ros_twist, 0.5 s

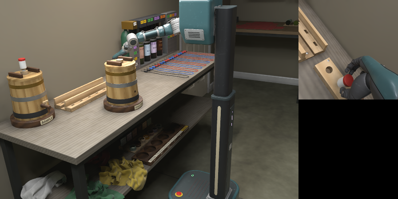R 673 -107 84, 0 0 -100, 95 32 0, 41, tips 15 19 124, 23 75 125, 6 75 125, -10 40 66, -21 39 59. Base. Camera -561 1559 676, 48 -79 -37, -86 -50 -4

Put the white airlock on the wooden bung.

twist: {linear: {x: 0.000, y: -0.001, z: -0.008}, angular: {x: 0.00, y: 0.00, z: 0.00}}
gripper: {position: 0.025}
thumb: {thumb_x: 0.000, thumb_y: 0.011, thumb_z: 0.000}
index: {index_x: 0.000, index_y: -0.016, index_z: 0.000}
middle: {middle_x: 0.000, middle_y: -0.016, middle_z: 0.000}
ring: {ring_x: 0.000, ring_y: 0.000, ring_z: 0.000}
little: {little_x: 0.000, little_y: 0.000, little_z: 0.000}
cmd_vel: {linear: {x: 0.000, y: 0.000}, angular: {z: 0.000}}
